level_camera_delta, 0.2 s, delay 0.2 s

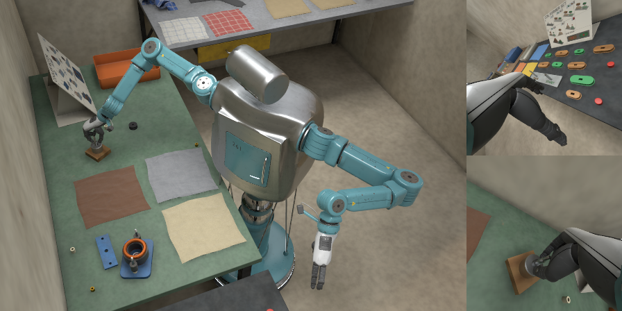R -557 1427 1397, 0 100 0, -100 0 5, 10, tips 15 29 124, 15 64 125, 7 44 74. L 291 1229 683, 0 100 0, 12 0 99, 96, tips 15 12 123, 21 -106 124, 4 -106 125. Base. Camera 1512, 2 73 68, 100 -3 0

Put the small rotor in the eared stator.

R500500500500500500493t500505501i500495500m499500500 B500500500
